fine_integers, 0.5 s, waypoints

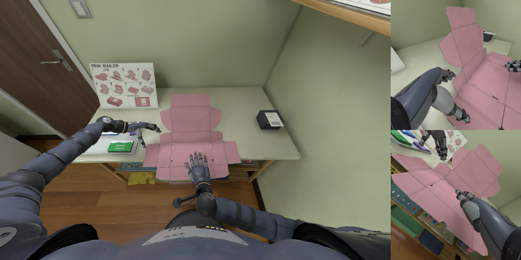R 345 -6 804, 27 0 -96, 95 16 27, 29, tips 55 104 74, 27 143 97, 4 153 102, -18 145 98, -40 123 85. L 529 238 859, -31 -52 -79, -84 54 -3, 96, tips 15 11 123, 21 -105 124, 4 -105 125, -12 -106 122, -28 -101 104. Base. Head 0 52. Camera 125 1 1449, 62 0 -79, 0 -100 0
34493,-585,80413,18879,22272,2616,2938,5543,10365,7446,2681,14301,9714,447,15304,10201,-1768,14511,9751,-3987,12329,8508,52942,23755,85894,12063,-22366,4421,9600,1527,1147,12324,2141,-10504,12402,403,-10529,12533,-1248,-10570,12201,-2765,-10098,10414,0,0,0,-14,9070

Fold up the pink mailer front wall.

26676,-6119,77368,18588,18995,5825,2930,5545,10362,7448,2677,14312,9703,459,15296,10253,-1762,14502,9762,-3992,12330,8523,48560,17913,88611,11121,-27440,2433,9600,1549,1180,12323,2137,-10587,12374,408,-10611,12522,-1242,-10633,12192,-2759,-10405,10207,-12,0,-1,-28,9066
